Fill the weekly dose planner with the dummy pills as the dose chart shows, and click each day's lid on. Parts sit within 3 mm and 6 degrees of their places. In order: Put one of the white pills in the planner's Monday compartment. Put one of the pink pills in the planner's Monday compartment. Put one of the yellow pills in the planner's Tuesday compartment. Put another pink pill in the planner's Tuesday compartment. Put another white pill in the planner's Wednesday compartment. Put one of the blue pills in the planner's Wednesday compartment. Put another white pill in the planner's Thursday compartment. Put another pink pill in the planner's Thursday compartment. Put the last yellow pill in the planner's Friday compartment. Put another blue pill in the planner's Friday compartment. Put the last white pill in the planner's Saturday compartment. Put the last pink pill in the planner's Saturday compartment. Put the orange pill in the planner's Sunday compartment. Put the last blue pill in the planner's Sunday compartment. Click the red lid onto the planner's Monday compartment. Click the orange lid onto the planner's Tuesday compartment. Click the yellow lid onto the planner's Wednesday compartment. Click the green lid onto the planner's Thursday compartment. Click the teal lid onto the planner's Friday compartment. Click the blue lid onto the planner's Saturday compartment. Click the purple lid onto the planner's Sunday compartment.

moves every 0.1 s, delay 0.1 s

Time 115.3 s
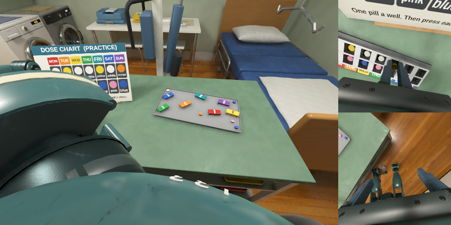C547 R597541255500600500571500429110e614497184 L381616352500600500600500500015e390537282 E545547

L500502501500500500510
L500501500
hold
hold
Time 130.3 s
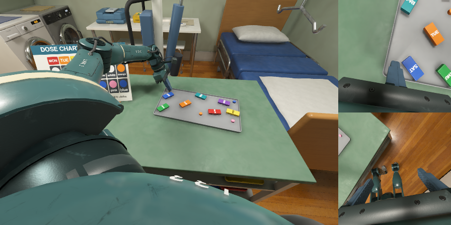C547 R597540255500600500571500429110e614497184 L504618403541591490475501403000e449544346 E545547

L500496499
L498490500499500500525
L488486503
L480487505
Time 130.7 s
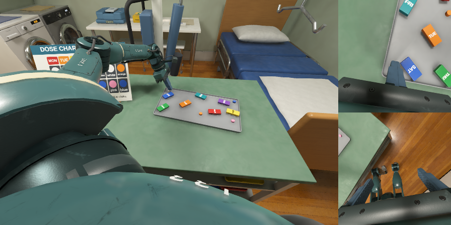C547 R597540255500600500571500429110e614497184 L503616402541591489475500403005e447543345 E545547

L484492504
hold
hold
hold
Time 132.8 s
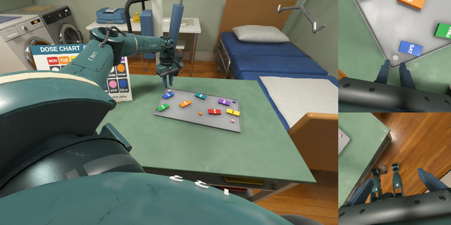C547 R597540255500600500571500429110e614497184 L501614405502600497417500444025e459538348 E545547

L501500501504507503500
L501500500502504501500
hold
hold
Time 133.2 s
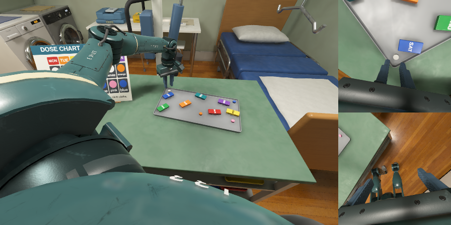C547 R597540255500600500571500429110e614497184 L501614405500600500413500450025e459538348 E545547

hold
L502507494499499500500
L504513489
L504515491499499500500
L502513496499500500496
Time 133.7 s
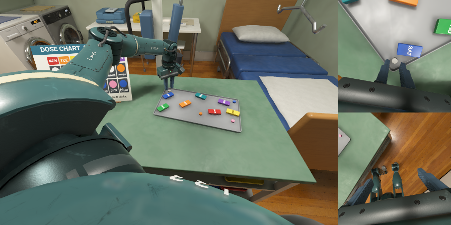C547 R597540255500600500571500429110e614497184 L502618403500600499414499450025e458539347 E545547

L501509499
L501504500
L500501500
hold
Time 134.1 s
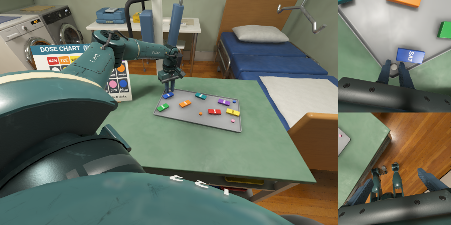C547 R597540255500600500571500429110e614497184 L502621402500600498414499450021e459540347 E545547

L500500500500500500496
hold
L500500500500500500496
hold
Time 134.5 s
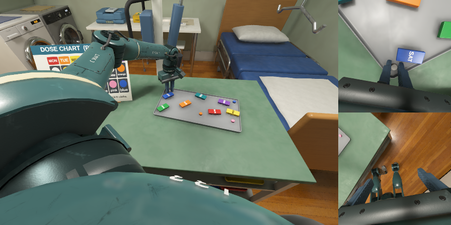C547 R597540255500600500571500429110e614497184 L502621402500600498414499450016e459540347 E545547

L500500500500500500496
hold
L500498500500500500496
L500489500
L499479499501500500505
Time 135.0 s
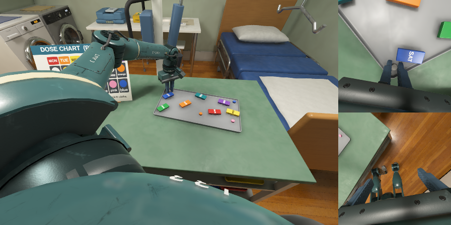C547 R597540255500600500571500429110e614497184 L502620402500600498414499450015e459540347 E545547

L493474489
L486476478
L477485468
L471495461e453493485
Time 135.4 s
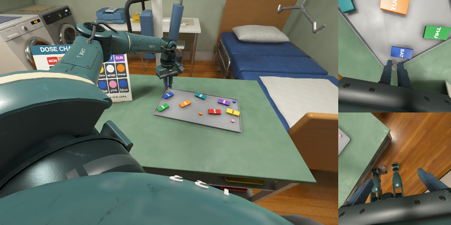C547 R597540255500600500571500429110e614497184 L498610396500600500414500450015e444534345 E545547

L466500459
L463500460
L460500462
L458501465
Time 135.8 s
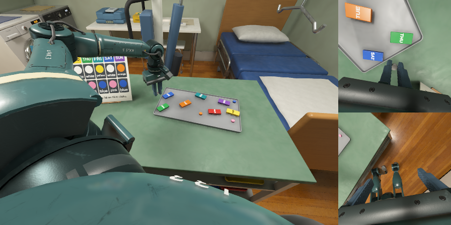C547 R597540255500600500571500429110e614497184 L483610378500600500414500450015e422535334 E545547

L455501468
L452500472
L450500476
L449500478e467513454
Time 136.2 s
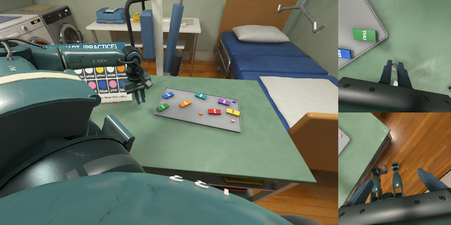C547 R597540255500600500571500429110e614497184 L464610364500600499414500450015e404540317 E545547

L449500480e472514453
L449500483500500500500e477512453
L447501485
L446501487
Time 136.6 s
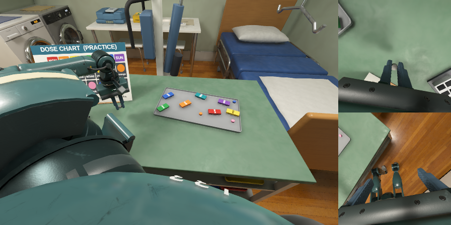C547 R597540255500600500571500430110e614497184 L441610356501600499414500450015e394545296 E545547

L446500489e489501462
L446500491501500501500e493502467
L446500493e495501471
L446500495e497499478
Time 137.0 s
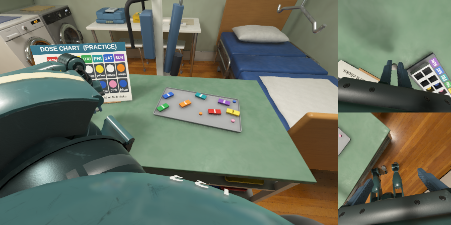C547 R597540255500600500571500429110e614497184 L418610351500600500414500450015e390546281 E545547

L449502496e498499483
L453505498e499500490
L463509499e500502496
L475512500e500502499
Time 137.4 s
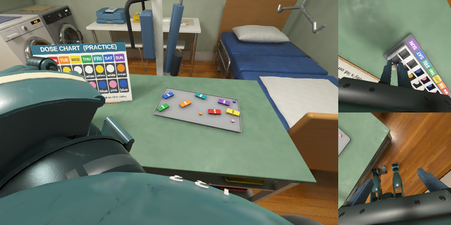C547 R597540255500600500571500429110e614496184 L396611349501600500414501450015e390546276 E545547

L487508501e500501499
L496503500e500501500
Le500500500
hold
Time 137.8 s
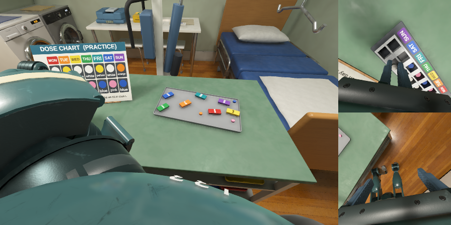C547 R597540255500600500571500429110e614496184 L392614349500600500414500450015e390546276 E545547

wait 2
L501503500499499500500
L501506500
L500505500499499501500
L500502500500500501510
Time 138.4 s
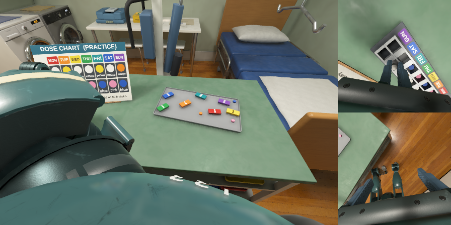C547 R597540255500600500571500429110e614496184 L392615349500600499414500449015e390546277 E545547

L500501499500500500500
hold
hold
L501498500
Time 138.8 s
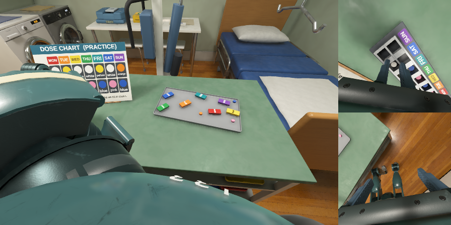C547 R597540255500600500571500429110e614496184 L392616349500600499414499449025e390546276 E545547

L508492500499499500500
L518486500498499499500
L531485501498498498500e501500507
L541489501497496498500e501501509
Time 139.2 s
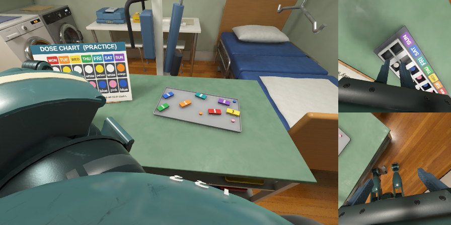C547 R597540255500600500571500429110e614496184 L397612349501600497415499448025e390545278 E545547

L549494501496496497500e502500516
L554498500495496496500e503501520
L557500501495495496500e505502525
L557501500495495497500e506502527
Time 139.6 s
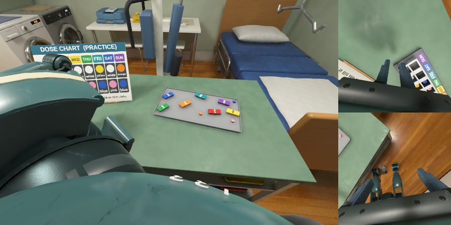C547 R597540255500600500571500429110e614496184 L419610350505599491418499442025e391546286 E545547

L556500501496495496500e508501529
L556500501496495496500e510501531
L556500500495495496500
L556500500496495496500
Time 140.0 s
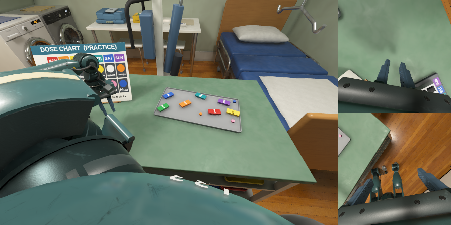C547 R597540255500600500571500429110e614497184 L444610350510598485423499436025e395545300 E545547

L556500501496496495500
L557500501496496495500
L556500501496495496500
L556500500496495496500
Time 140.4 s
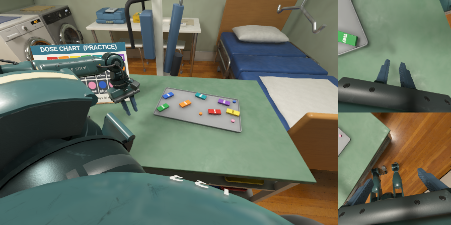C547 R597540255500600500571500429110e614497184 L468610351517597480427499431025e404541316 E545547

L556500500496495495500
L556499501496495495500
L556500501496495495500
L556500501497495495500e538489528
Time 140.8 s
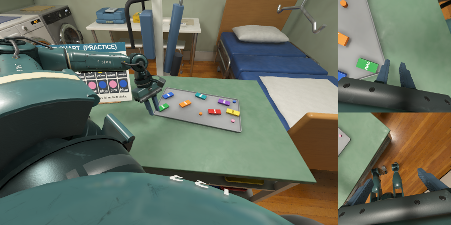C547 R597540255500600500571500429110e614497184 L493610351525594476433499426025e419537331 E545547

L556500501497495495500e539488525
L556500502497495495500e543491524
L556500502497495495500e542494520
L557499501497495495500e543497517
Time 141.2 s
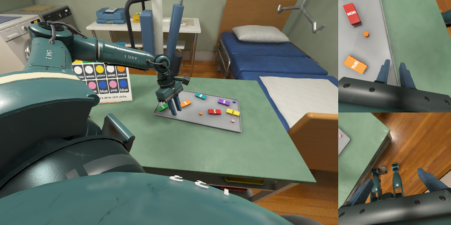C547 R597540255500600500571500429110e614497184 L517610352532591473438499421025e437532342 E545547

L557499501497496495500e544498514
L556500501497496495500
L556500502497495494500
L555500502498495494500
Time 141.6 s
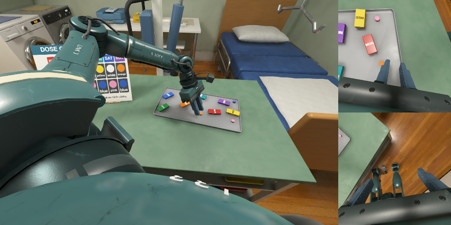C547 R597540255500600500571500429110e614497184 L542610352540587471444499417025e457533347 E545547

L552500502498495495500
L548501501498496496500
L538505501499497496500
L526509501499497497500
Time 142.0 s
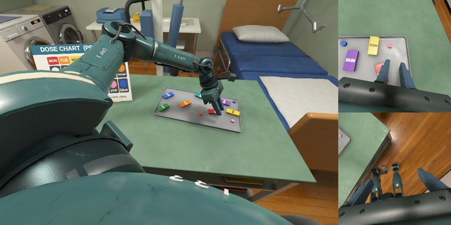C547 R597540255500600500571500429110e614497184 L564611352547583471449499414025e473537348 E545547

L512507502
hold
L500500501
L500500500
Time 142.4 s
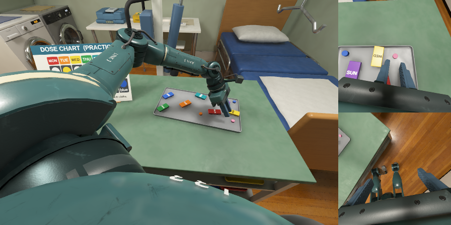C547 R597540255500600500571500429110e614497184 L569613353550582472451500413025e476539347 E545547

L502501499
L513507492500501499500
L522514487
L519516489
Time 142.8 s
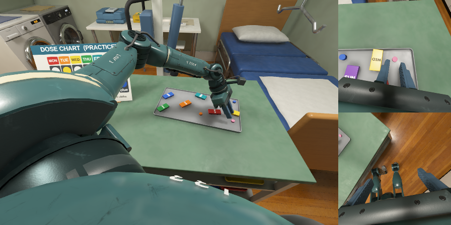C547 R597540255500600500571500429110e614497184 L574616350550582471450500413025e481542346 E545547

L510513495501500500495
L503508498
L500505499
hold
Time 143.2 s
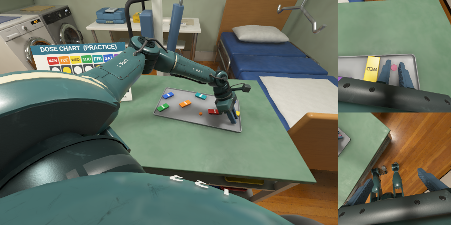C547 R597540255500600500571500429110e614497184 L577620348550582472450501413020e484544346 E545547

hold
L500500501500500500496
hold
L500500500500500500496
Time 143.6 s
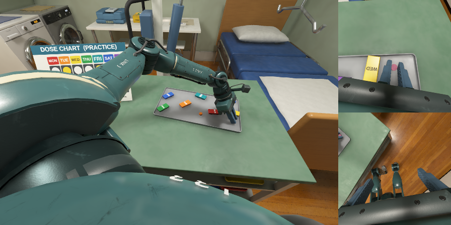C547 R597540255500600500571500429110e614497184 L576620348550582472450501413016e484544346 E545547

hold
L500498500500500500496
L500488500500500500505e498489501
L498479500
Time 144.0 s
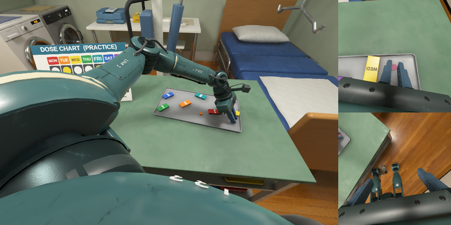C547 R597540255500600500571500429110e614497184 L576618348550582472450501413015e483542346 E545547

L487477500
L474482499
L462489499
L453496499
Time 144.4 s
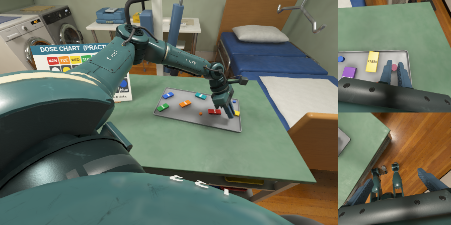C547 R597540255500600500571500429110e614497184 L566610348550582472450501413015e472536348 E545547

L448500499
L447500498
L446500498
L446501499
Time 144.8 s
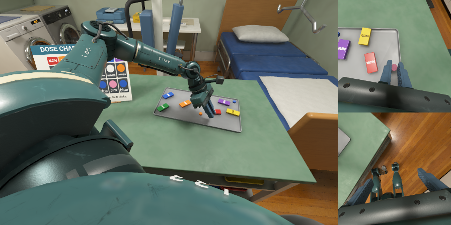C547 R597540255500600500571500429110e614497184 L543610347550582472450501413015e449535346 E545547

L447500499e452499485
L447500499
L446500499
L446501499
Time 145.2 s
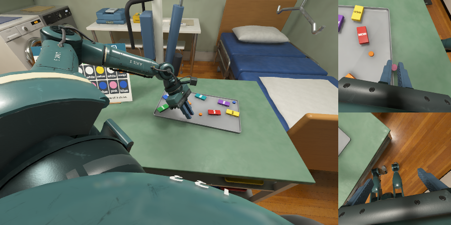C547 R597541255500600500571500430110e615497184 L520611346550582472450501413015e428536338 E545547

L447500499
L447500499e459509467
L446500499e463510465
L446500500e466511462
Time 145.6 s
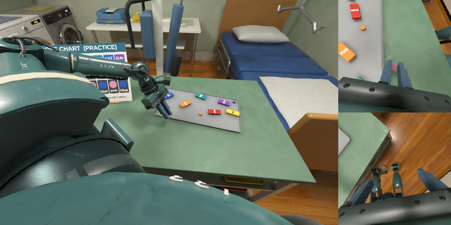C547 R597540255500600500571500429110e614497184 L496610346550582472450501413015e410539323 E545547

L447500499500500501500
L447501499
L446501499
L446500500
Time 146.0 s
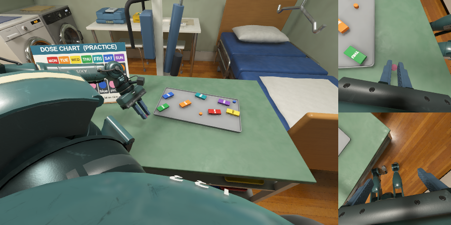C547 R597540255500600500571500429110e614497184 L473610345550582472450500413015e398542307 E545547

L446500500
L446500499e489503473
L446501499e491503475
L447501499e493502478
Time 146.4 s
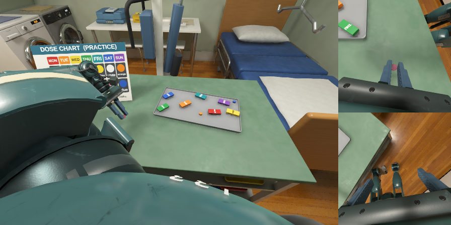C547 R597540255500600500571500429110e614497184 L449610344550582471450500413015e393543294 E545547

L447500500e495500483
L446500500500501501500e496498486
L446501499e498500492
L447500499
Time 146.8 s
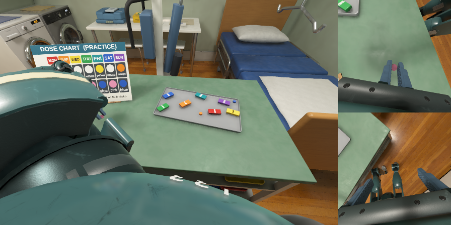C547 R597540255500600500571500429110e614497184 L426610343550582471450500414015e391543288 E545547

L447500500
L446501500
L449501500
L455501499500500501500
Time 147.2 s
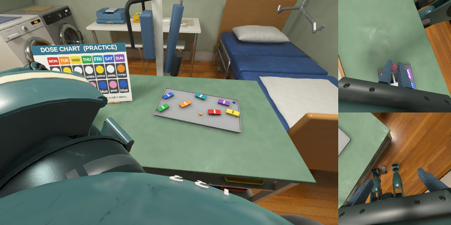C547 R597541255500600500571500429110e614497184 L403611342550581471450500414015e391543289 E545547

L465506500
L476510500
L488507501
L496502501e501503500
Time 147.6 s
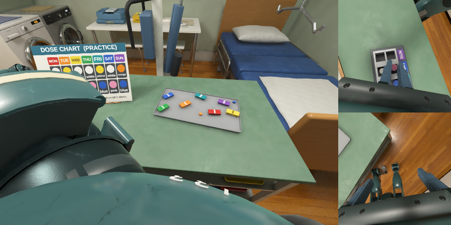C547 R597541255500600500571500429110e615497184 L392613342550582471450500413015e393544293 E545547

Le500503499
hold
hold
L500504500
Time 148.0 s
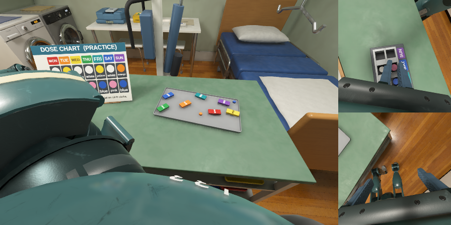C547 R597540255500600500571500429110e614497184 L392613342550582471450500414015e393545293 E545547

L501506500499501500500
L501505500
L500502501500500500510
hold
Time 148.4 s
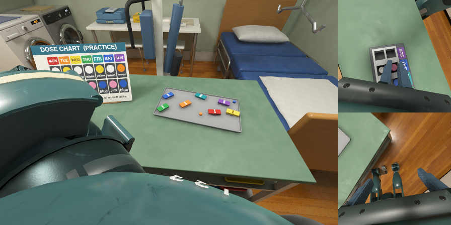C547 R597540255500600500571500429110e614497184 L392615342550582470449499414018e393545294 E545547

L500500500
hold
L501499500
L508492501
L517486502
